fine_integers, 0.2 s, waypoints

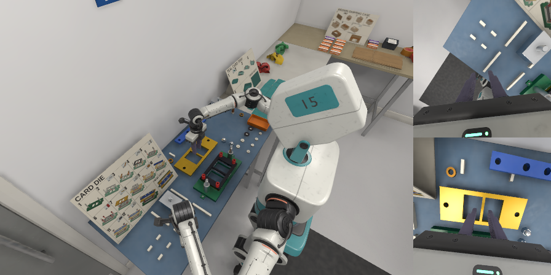R 544 -47 948, 1 0 -100, -5 -100 0, 34. L 311 385 1001, 0 0 -100, 70 -71 0, 38. Base. Camera 126 569 1896, 33 -57 -75, -86 -51 2
54437,-4671,94805,31385,-759,112,3383,31120,38485,100115,-29073,-11900,-57,3753,0,0,0

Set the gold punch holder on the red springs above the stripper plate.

54446,-4676,92605,31435,-623,-4,3383,31105,38472,100099,-29073,-11898,-57,3753,-1,5,-1
